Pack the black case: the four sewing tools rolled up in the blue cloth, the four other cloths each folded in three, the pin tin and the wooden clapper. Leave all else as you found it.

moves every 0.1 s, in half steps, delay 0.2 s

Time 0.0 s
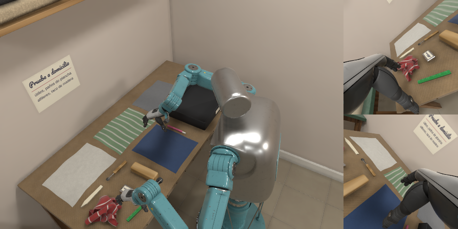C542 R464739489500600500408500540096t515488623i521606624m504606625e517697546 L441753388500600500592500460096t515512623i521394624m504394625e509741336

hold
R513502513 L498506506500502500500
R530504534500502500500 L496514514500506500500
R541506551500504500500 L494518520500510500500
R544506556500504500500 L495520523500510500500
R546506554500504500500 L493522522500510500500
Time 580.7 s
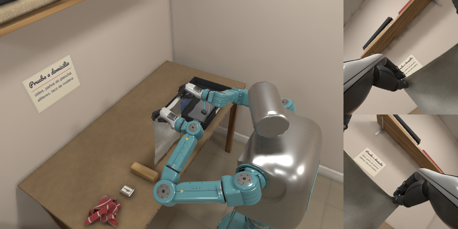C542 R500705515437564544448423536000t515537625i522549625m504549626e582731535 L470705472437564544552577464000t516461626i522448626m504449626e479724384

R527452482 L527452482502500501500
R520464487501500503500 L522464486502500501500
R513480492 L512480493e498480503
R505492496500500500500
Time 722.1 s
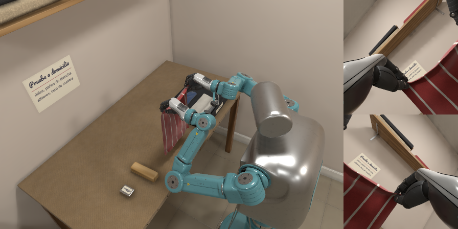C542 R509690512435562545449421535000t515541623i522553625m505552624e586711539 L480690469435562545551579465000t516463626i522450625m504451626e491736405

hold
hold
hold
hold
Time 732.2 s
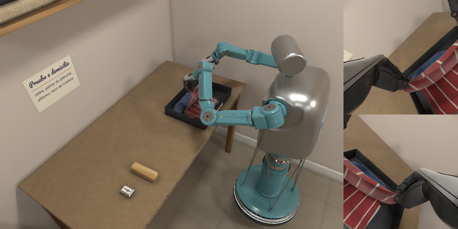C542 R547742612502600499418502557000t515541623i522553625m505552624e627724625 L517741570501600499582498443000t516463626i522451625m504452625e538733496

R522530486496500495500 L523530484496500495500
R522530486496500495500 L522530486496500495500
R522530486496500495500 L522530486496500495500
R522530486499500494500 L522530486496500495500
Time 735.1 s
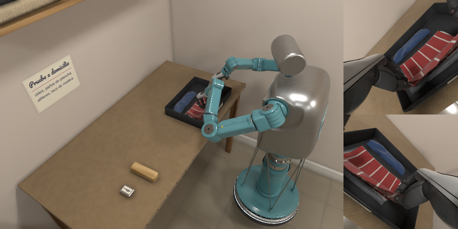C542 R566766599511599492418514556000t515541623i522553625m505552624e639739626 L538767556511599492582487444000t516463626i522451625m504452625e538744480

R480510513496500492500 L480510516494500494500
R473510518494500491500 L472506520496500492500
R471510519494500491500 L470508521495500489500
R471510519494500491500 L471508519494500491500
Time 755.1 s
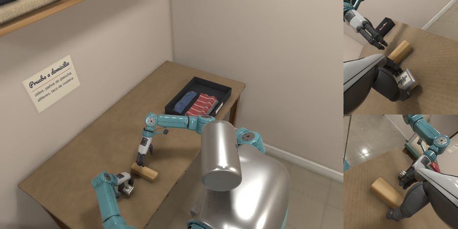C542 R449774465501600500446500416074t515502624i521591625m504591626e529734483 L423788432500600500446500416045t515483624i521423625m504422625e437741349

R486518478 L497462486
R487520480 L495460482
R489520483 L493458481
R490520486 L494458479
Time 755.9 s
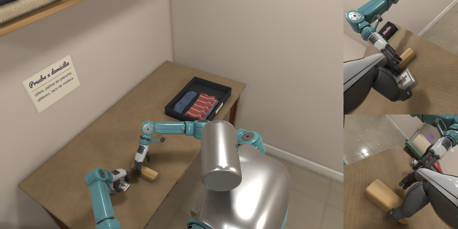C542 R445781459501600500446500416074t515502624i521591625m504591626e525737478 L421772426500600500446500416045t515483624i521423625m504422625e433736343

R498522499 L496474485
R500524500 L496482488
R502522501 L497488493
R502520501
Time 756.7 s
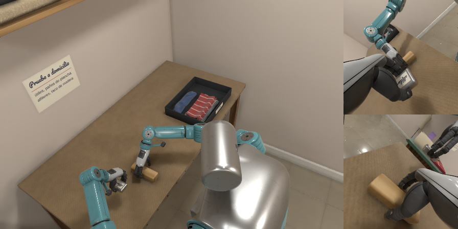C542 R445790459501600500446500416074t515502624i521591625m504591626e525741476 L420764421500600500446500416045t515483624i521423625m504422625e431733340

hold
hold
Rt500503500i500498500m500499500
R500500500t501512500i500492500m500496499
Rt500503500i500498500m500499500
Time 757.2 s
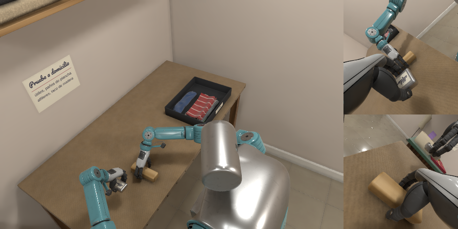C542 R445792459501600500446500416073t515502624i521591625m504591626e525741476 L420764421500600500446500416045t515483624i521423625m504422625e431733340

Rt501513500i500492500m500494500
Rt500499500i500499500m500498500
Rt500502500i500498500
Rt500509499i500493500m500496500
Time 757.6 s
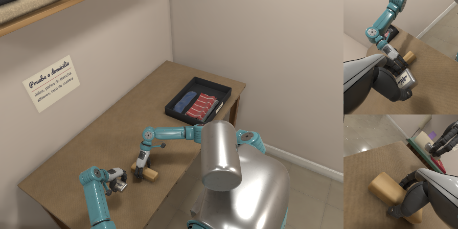C542 R445792459501600500446500416057t516513625i521583626m504586625e525741476 L420764421500600500446500416045t515483624i521423625m504422625e431733340

Rt499500500i500499500m500499500
Rt500507499i500495499m500496499
Rt500511498i500493499m500495499
Rt501520496i499486498m500492499
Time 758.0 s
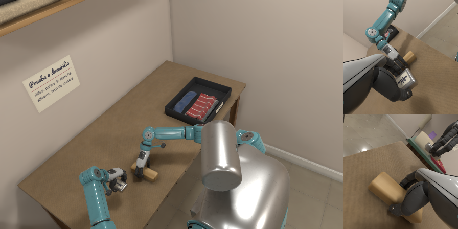C542 R445792459501600500446500416052t515515624i521580626m504584625e525741476 L420764421500600500446500416045t515483624i521423625m504422625e431733340

Rt502525494i499482497m500491499
Rt502525494i499482497
Rt502527493i500479496m500491498
hold
Rt503528493
Ri499480496
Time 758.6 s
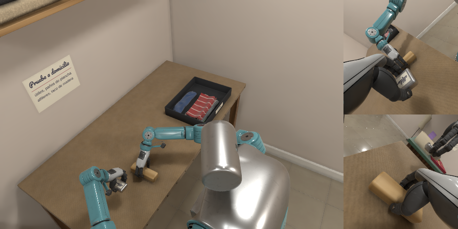C542 R445792459501600500446500416044t515519624i521577625m504578624e525741476 L420764421500600500446500416045t515483624i521423625m504422625e431733340

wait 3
R500494500
R500488500
R500482500
R500480500
R500478500
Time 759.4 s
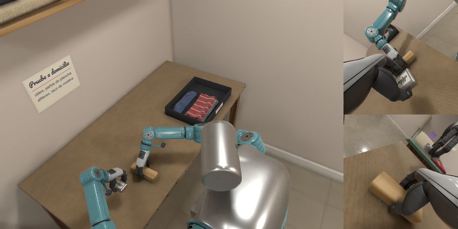C542 R445791459501600500447500415044t515519624i521577625m504578624e525741476 L420764421500600500446500416045t515483624i521423625m504422625e431733340

R500476500
R499472502
R499470504
R501464510
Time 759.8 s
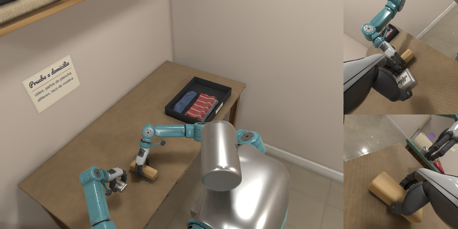C542 R445786459501600500446500416044t515519624i521577625m504578624e525739477 L420764421500600500446500416045t515483624i521423625m504422625e431733340

R502460516499502502500
R502456518e502474516
R501454520500502500500
R500452522
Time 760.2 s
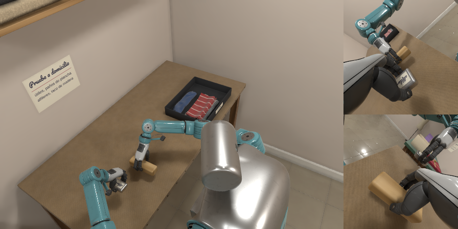C542 R445779461500600500446500416044t515519624i521577625m504578624e525737479 L420764421500600500446500416045t515483624i521423625m504422625e431733340

R501452524500502500500
R501454524
R502456523500502500500
R501460520
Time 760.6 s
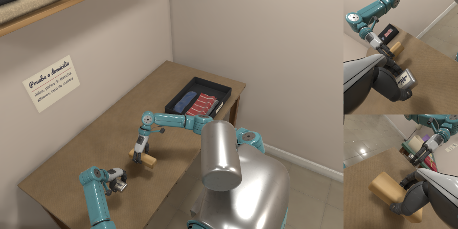C542 R445769466500600500445500417044t515519624i521577625m504578624e525731481 L420764421500600500446500416045t515483624i521423625m504422625e431733340

R501464520500502500500
R502472516
R502478511
R501488506
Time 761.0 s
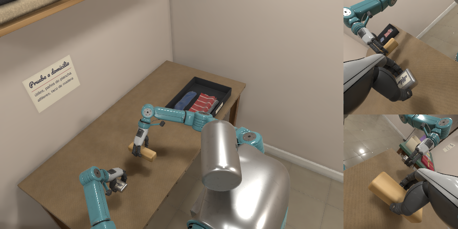C542 R445761470500600500444500417044t515519624i521577625m504578624e525726482 L420764421500600500446500416045t515483624i521423625m504422625e431733340

hold
R500498500
hold
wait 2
B500498500
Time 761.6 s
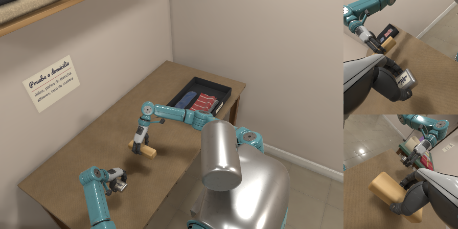C542 R446759471500600500444500417044t515519624i521577625m504578624e525725483 L420764421500600500446500416045t515483624i521423625m504422625e431733340

B500494500
B501488500
R502498501500502500500 B502482500
B502476500
R501500503 B502471500
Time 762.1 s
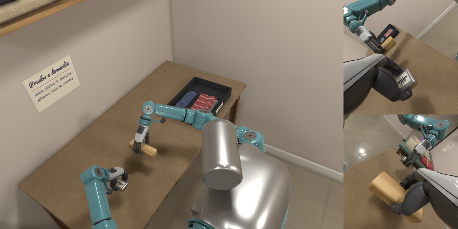C542 R447759473500600500444500417044t515519624i521577625m504578624e526725485 L421764423500600500446500416045t515483624i521423625m504422625e432733342

B503465500
B503459500
B503454500
B504450500
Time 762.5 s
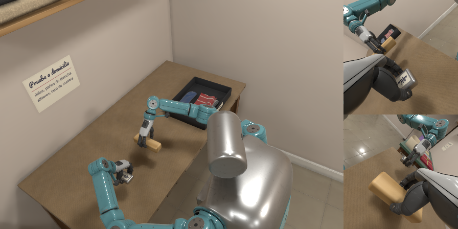C542 R453759484500600500443500418044t515519624i521577625m504578624e532725496 L427764434500600500446500416045t515483624i521423625m504422625e438733353

B505446500
Lt500485498 B505442500
B505438500
B505435500
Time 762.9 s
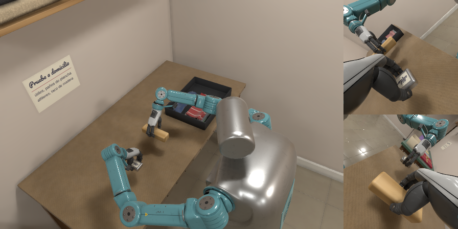C542 R464759503500600500443500418044t515519624i521577625m504578624e543725515 L438764453500600500446500416045t515483624i521423625m504422625e449733371

B505433500
B505431500
B505429500
B506428500
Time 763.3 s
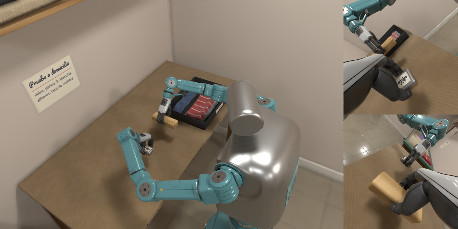C542 R478759528500600500443500418044t515519624i521577625m504578624e557725539 L452764477500600500446500416045t515483624i521423625m504422625e463733396

B506427500
B506427501
B506428501
B506429500
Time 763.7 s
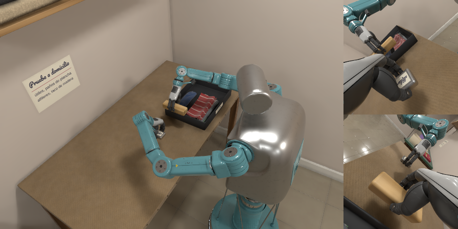C542 R494759555500600500443500418044t515519624i521577625m504578624e573725567 L468764505500600500446500416045t515483624i521423625m504422625e479733423

B505430500
B505432500
B505435500
B505438500
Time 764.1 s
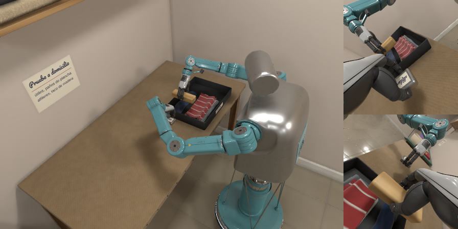C542 R510759582500600500443500418044t515519624i521577625m504578624e589725594 L484764532500600500446500416045t515483624i521423625m504422625e495733451

B505441500
B504445500
Lt502484498 B504450500
L499498497 B504454500
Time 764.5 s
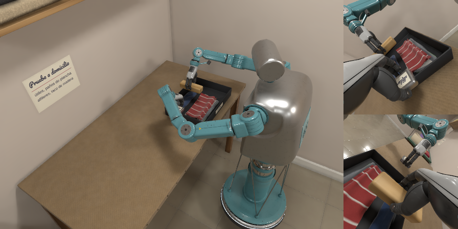C542 R523759606500600500443500418044t515519624i521577625m504578624e603725618 L498764556500600500446500416045t515483624i521423625m504422625e509733475

B503459500
B502464500
B502469500
B502475500
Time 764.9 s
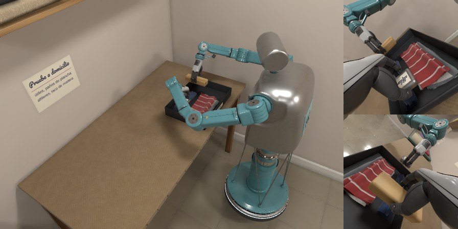C542 R534759624500600500443500418044t515519624i521577625m504578624e613725636 L508764574500600500446500416045t515483625i521423625m504422625e519733492

B502481500
B501488500
B501494500
hold
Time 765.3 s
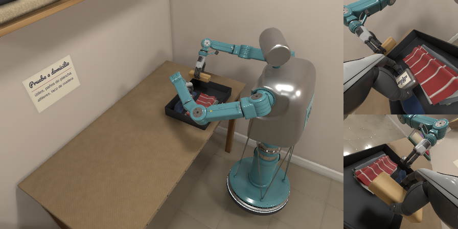C542 R540759634500600500443500418044t515519624i521577625m504578624e619725646 L514764584500600500446500416045t515483625i521423625m504422625e525733502

hold
hold
hold
L519500501
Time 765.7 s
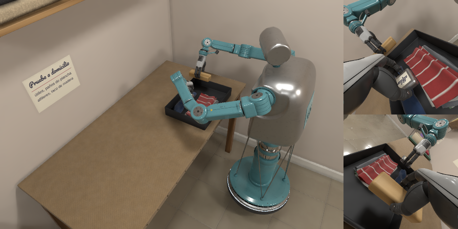C542 R540759635500600500443500418044t515519624i521577625m504578624e619725647 L514764585500600500446500416045t515483625i521423625m504422625e526733504

L538502504
L553504504
L562504505
L565504507
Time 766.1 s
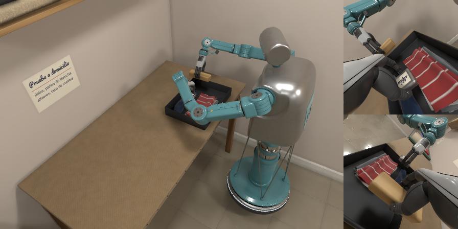C542 R540759635500600500443500418044t515519624i521577625m504578624e619725647 L518764585500600500446500416045t515483625i521423625m504422625e526734503

L568506509
L568504514
L567506515
L563506520
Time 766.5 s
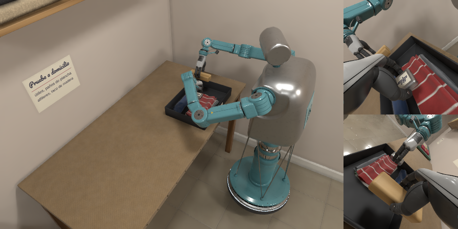C542 R540759635500600500443500418044t515519624i521577625m504578624e619725647 L532765587499600500446500416045t515483625i521423625m504422625e527738501

L563506528501502498500
L564506533
L566506534500504500500
L564506538
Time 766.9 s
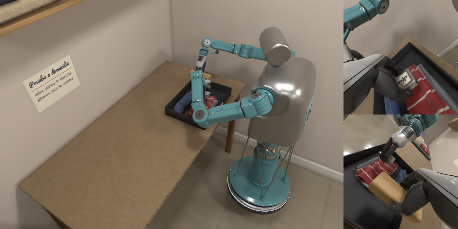C542 R540759635500600500443500418044t515519624i521577625m504578624e619725647 L546766591500600500445500416045t515483625i521423625m504422625e529740505

L561508538500502500500
L554508538500502500500
L546510535
L537512534
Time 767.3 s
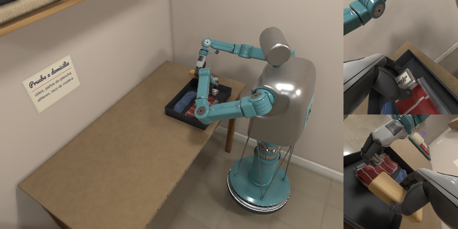C542 R540759635500600500443500418044t515519624i521577625m504578624e619725647 L559768599500600500444500417045t515483625i521423625m504422625e533742514

L532516531
L531518530
L527520528
L524522525
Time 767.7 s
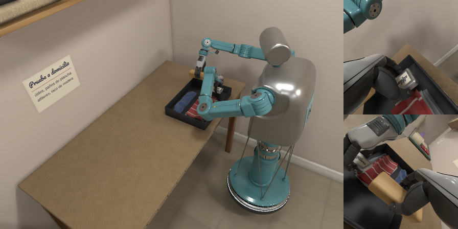C542 R540759635500600500443500418044t515519624i521577625m504578624e619725647 L568771606500600500443500418045t515483625i521423625m504422625e537743521

L521524523501500498500
L515526517
L509524511
L504524505
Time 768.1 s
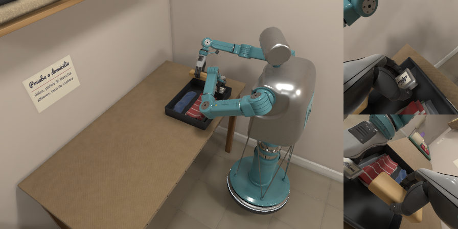C542 R540759635500600500443500418044t515519624i521577625m504578624e619725647 L573775612500600500443500418045t515483625i521423625m504422625e541745526

L502524501
L500526500
L500528500
L500526500
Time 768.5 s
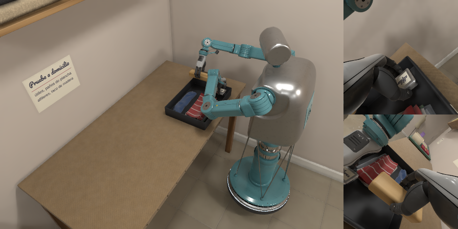C542 R540759635500600500443500418044t515519624i521577625m504578624e619725647 L574781613501600500443500418045t515483625i521423625m504422625e543747527

L501524498
L500522500
L500520500
L500518500
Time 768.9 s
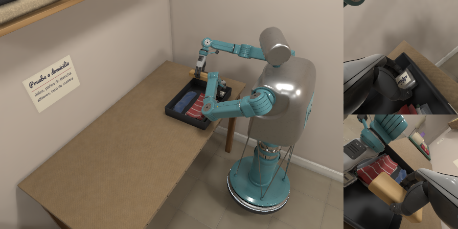C542 R540759635500600500443500418044t515519624i521577625m504578624e619725647 L574786613501600500443500418045t515483625i521423625m504422625e544750526

L500516500e498500499
L500516500t500485497i500511498
L500514500
L501512498
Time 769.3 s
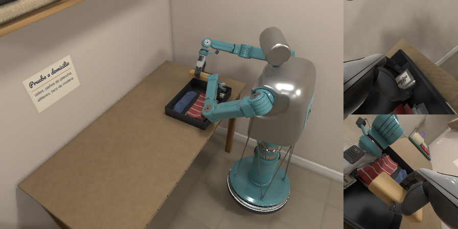C542 R540759635500600500443500418044t515519624i521577625m504578624e619725647 L574791613501600500443500418045t515483625i521423625m504422625e545751525

L500506500
L500504500
hold
hold
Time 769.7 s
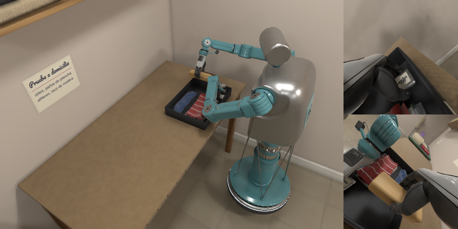C542 R540759635500600500443500418044t515519624i521577625m504578624e619725647 L574793613501600500443500418045t515483624i521423625m504422625e545751525

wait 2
L500502500t502487498i500508499
Lt501490499i500506499m500503500
Lt500497500i500502500m500501500
Lt500501500i500499500m500499500
Lt500501500i500499500m500499500
Lt500501500i500498500m500498500
Li500499500
Lt500502500i500498500m500497500
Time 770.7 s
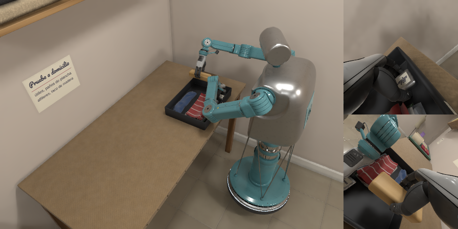C542 R540759635500600500443500418044t515519624i521577625m504578624e619725647 L574793613501600500443500418049t515485625i521422625m504421625e545752525

Lt500504500i500497500m500497500
Li500497500
hold
hold
hold
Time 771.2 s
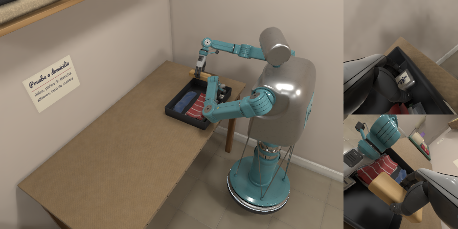C542 R540759635500600500443500418044t515519624i521577625m504578624e619725647 L574794613501600500443500418056t514489625i521418625m504418625e545752525

L500498500t501500500
L500494500
L500488500
L500478500
L500468500
L500460500
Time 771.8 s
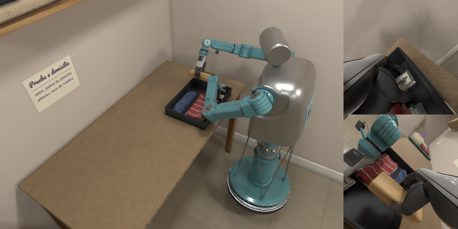C542 R540759635500600500443500418044t515519624i521577625m504578624e619725647 L574792613501600500443500418056t515489625i521418625m504417625e545751525

L500458500
L500456500
L500454500
L500458500
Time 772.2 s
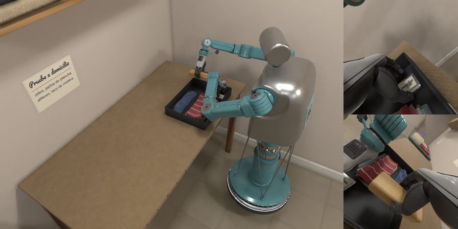C542 R540759635500600500443500418044t515519624i521577625m504578624e619725647 L574785613500600500443500418056t515489625i521418625m504417625e543748526

L500462500
R500500500 L494468494499498502500
R503502499 L487468487500494500500t500501500i500499500
R503506499 L477470477500488500500
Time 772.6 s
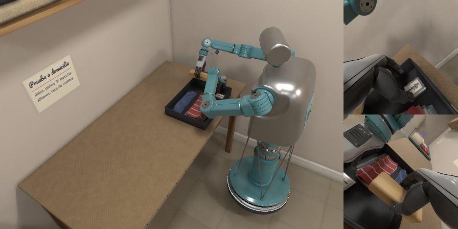C542 R540759635500600500443500418044t515519624i521577625m504578624e619725647 L574776613501600500443500418056t515489625i521418625m504417625e542745527

R504508501 L466472468500484500500
R506512499 L456472458500482500500
R507514497 L448470451500478500500m501499500
R507516497 L443472445500474500500
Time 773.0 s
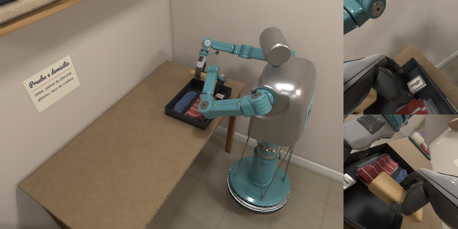C542 R541760636500600500443500418044t515519624i521577625m504578624e620726647 L570769609500600500450500414057t515490625i521417625m504417625e538743523

R507516500 L439474443498472499500m500499500
R509516501 L436474441498472499500
R510516499 L437474439498472499500i500499500
R508516498 L439478440499472502500
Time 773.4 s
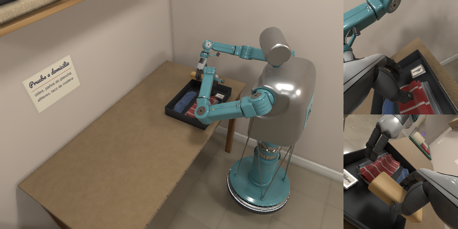C542 R542764635500600500443500418044t515519624i521577625m504578624e622728648 L558763598500600501466501406058t515490625i521417625m504417625e532742511

R507516500 L441480444499472502500
R507514500 L447480450500476500500
R507512500 L452482456498478499500t500501500m500499500
R504510501 L461486465498484499500
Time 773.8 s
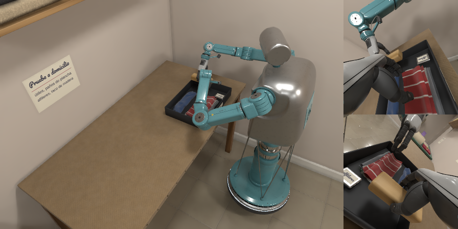C542 R544767635500600500443500418044t515519624i521577625m504578624e624731648 L544758585500600500486500401058t515490625i521416625m504416625e527740497

R503508499 L472490474500488500500
L486494486
hold
L500500500
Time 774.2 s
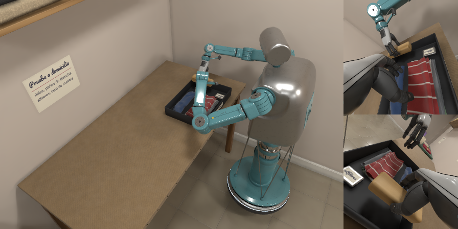C542 R545770635500600500443500418044t515519624i521577625m504578624e625732649 L536755578500600500499500400059t515490625i521416625m504416625e526738489

L500502500500498500500
hold
hold
R500508500
